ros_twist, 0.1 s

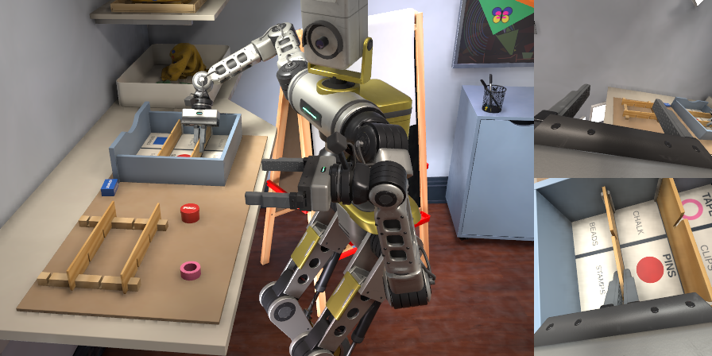R 282 -438 48, 25 48 -84, 89 -46 0, 5. L 380 377 369, 83 -55 -7, -56 -83 -1, 110. Base. Camera 688 1212 859, -31 -82 -48, -93 36 -1

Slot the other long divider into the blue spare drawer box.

right_twist: {linear: {x: 0.000, y: 0.000, z: 0.000}, angular: {x: 0.00, y: 0.00, z: 0.00}}
right_gripper: {position: 0.000}
left_twist: {linear: {x: 0.000, y: 0.000, z: 0.000}, angular: {x: 0.00, y: 0.00, z: 0.00}}
left_gripper: {position: 0.110}
cmd_vel: {linear: {x: 0.000, y: 0.000}, angular: {z: 0.00}}
